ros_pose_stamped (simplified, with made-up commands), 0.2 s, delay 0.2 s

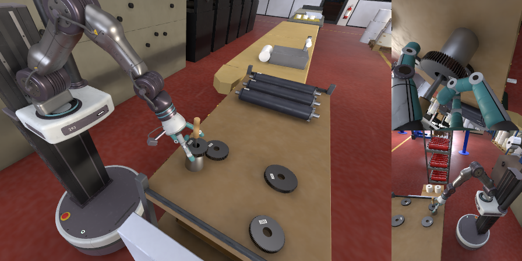R 536 124 83, 48 12 -87, -63 73 -25, 84, tips 0 -63 126, -15 -9 80, -57 33 125. Camera 750 -231 508, -36 67 -65, 86 50 5
pose: {position: {x: 0.5356, y: 0.1243, z: 0.0832}, orientation: {x: -0.363, y: 0.896, z: -0.034, w: 0.254}}
gripper: {position: 0.0838}
thumb: {thumb_x: 0.0000, thumb_y: -0.0627, thumb_z: 0.1256}
index: {index_x: -0.0150, index_y: -0.0086, index_z: 0.0798}
middle: {middle_x: -0.0569, middle_y: 0.0329, middle_z: 0.1251}

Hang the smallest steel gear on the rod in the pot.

pose: {position: {x: 0.5330, y: 0.1236, z: 0.0869}, orientation: {x: -0.364, y: 0.897, z: -0.035, w: 0.248}}
gripper: {position: 0.0893}
thumb: {thumb_x: 0.0000, thumb_y: -0.0674, thumb_z: 0.1235}
index: {index_x: -0.0148, index_y: -0.0091, index_z: 0.0796}
middle: {middle_x: -0.0591, middle_y: 0.0346, middle_z: 0.1231}
